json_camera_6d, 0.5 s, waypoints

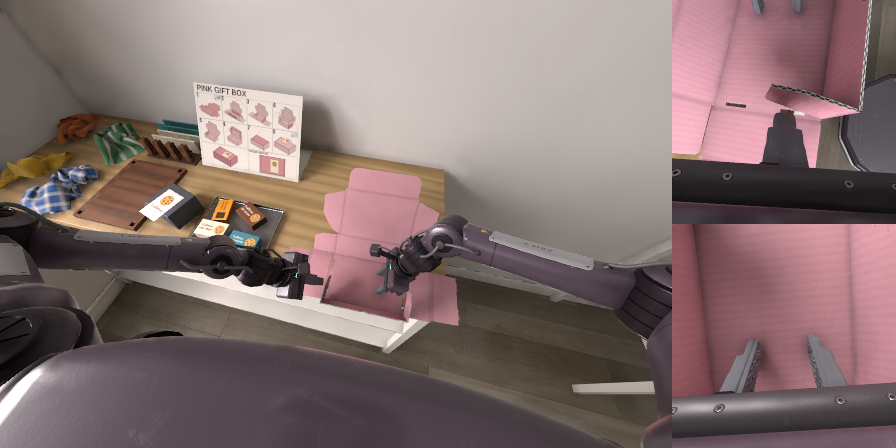R 129 169 708, -30 49 82, 21 -80 56, 46. L -49 159 676, 60 32 73, -11 94 -32, 0. Base. Head 12 55. Camera 1554, 0 -57 -82
{"right": {"position": [0.129, 0.169, 0.708], "rotation": [-0.930, -0.339, -0.141, 0.206, -0.802, 0.561], "gripper": 0.046}, "left": {"position": [-0.049, 0.159, 0.676], "rotation": [0.790, -0.111, -0.603, -0.110, 0.942, -0.317], "gripper": 0.000}, "base": [0.000, 0.000, 0.000], "head": [0.209, 0.959]}

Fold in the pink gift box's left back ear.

{"right": {"position": [0.130, 0.174, 0.716], "rotation": [-0.931, -0.337, -0.139, 0.206, -0.801, 0.562], "gripper": 0.046}, "left": {"position": [-0.107, 0.081, 0.735], "rotation": [0.801, -0.180, -0.571, -0.194, 0.824, -0.532], "gripper": 0.000}, "base": [0.000, 0.000, 0.000], "head": [0.210, 0.959]}
